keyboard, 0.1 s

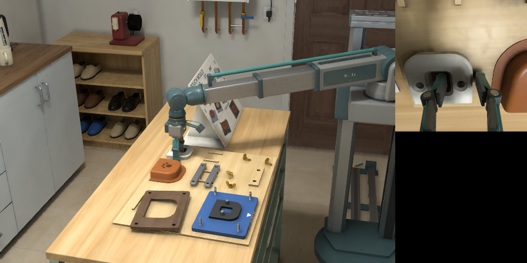R -93 969 1821, 0 100 0, -27 0 -96, 46. Base. Camera 996, -1 43 90, 100 2 0

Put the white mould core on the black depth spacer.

> x37
